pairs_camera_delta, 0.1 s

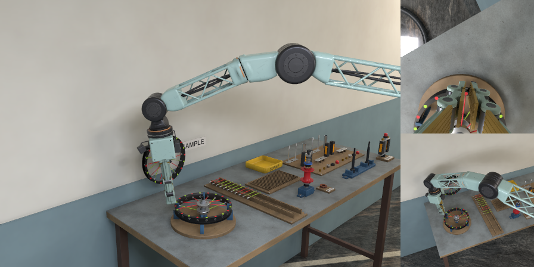R -108 231 1453, 12 95 29, -12 -28 95, 8. Base. Camera 733, 0 -96 -28

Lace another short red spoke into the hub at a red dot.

position x=+20 y=-3 z=+2 rotation rx=-0.5 ry=-0.7 rz=+2.4 grip=+1 | base forward=+0 left=+0 turn_left=+0.0
